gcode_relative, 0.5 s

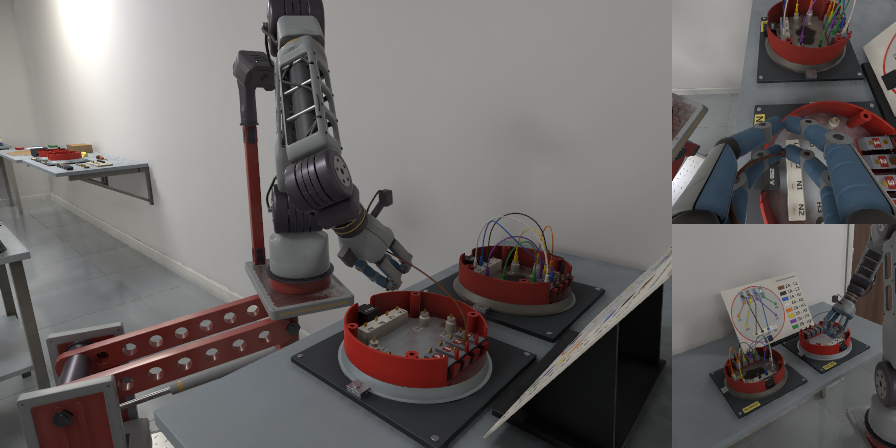R 377 -386 111, 61 23 -76, 37 -93 1, 0, tips 18 -8 147, 18 8 146, -18 7 146, -18 -8 146. Base. Camera 22 -1037 414, 34 90 -27, 93 -36 -2

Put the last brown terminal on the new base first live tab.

G91 G1 X0.9 Y-0.5 Z-9.9 A0.4 B0.1 C0.0 S0.2
